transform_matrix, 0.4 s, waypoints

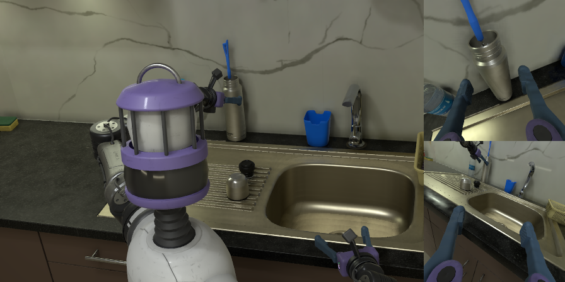R 483 96 947, 29 95 -9, 96 -29 0, 100. L 550 806 1030, 74 51 -44, 57 -82 0, 84. Camera -244 -883 1900, 35 81 -48, 89 -45 -11
right matrix: 0.027 0.956 0.291 0.483 0.091 -0.292 0.952 0.096 0.996 0.001 -0.095 0.947; gripper: 0.100
left matrix: 0.362 0.570 0.738 0.550 0.245 -0.822 0.514 0.806 0.899 -0.005 -0.437 1.030; gripper: 0.084

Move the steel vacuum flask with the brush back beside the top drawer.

right matrix: 0.027 0.956 0.292 0.482 0.091 -0.293 0.952 0.096 0.995 0.001 -0.095 0.947
left matrix: 0.396 0.515 0.760 0.485 0.240 -0.857 0.456 0.760 0.886 0.001 -0.463 1.084
